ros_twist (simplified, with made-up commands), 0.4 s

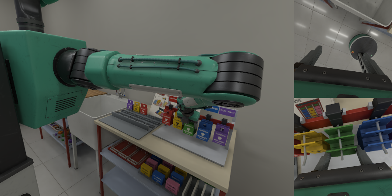R 486 -571 126, 55 -13 -82, -26 -97 -1, 67. L 401 501 376, 0 0 -100, 0 -100 0, 110. Base. Camera -276 -592 481, 89 35 -28, 38 -92 6

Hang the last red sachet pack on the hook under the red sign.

right_twist: {linear: {x: -0.035, y: 0.009, z: 0.050}, angular: {x: 0.00, y: 0.00, z: 0.00}}
right_gripper: {position: 0.077}
left_twist: {linear: {x: 0.000, y: 0.000, z: 0.000}, angular: {x: 0.00, y: 0.00, z: 0.00}}
left_gripper: {position: 0.110}
cmd_vel: {linear: {x: 0.000, y: 0.000}, angular: {z: 0.000}}
